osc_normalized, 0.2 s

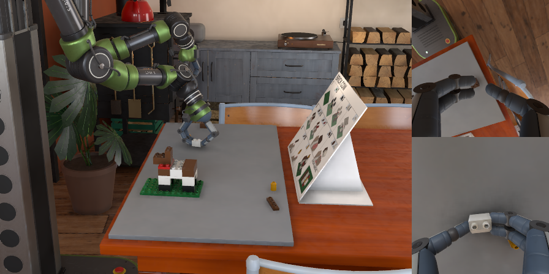R 449 121 20, 0 0 -100, -94 34 0, 26, tips 0 -22 128, 12 22 130, -12 22 130. L 389 397 162, 0 -1 -100, 51 86 -1, 16, tips 0 17 129, 12 -16 131, -12 -16 131. Base. Camera 606 -1503 610, -8 94 -33, 100 8 0

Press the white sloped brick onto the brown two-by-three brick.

[-0.026, -0.111, 0.104, -0.001, 0.000, -0.403, 0.82, 0.000, 0.000, 0.000, 0.000, 0.000, 0.000, 0.000, 0.000, 0.000, 0.000, 0.000, 0.000, 0.000, 0.000, 0.000, 0.75, 0.000, 0.000, 0.000, 0.000, 0.000, 0.000, 0.000, 0.000, 0.000, 0.000, 0.000, 0.000]
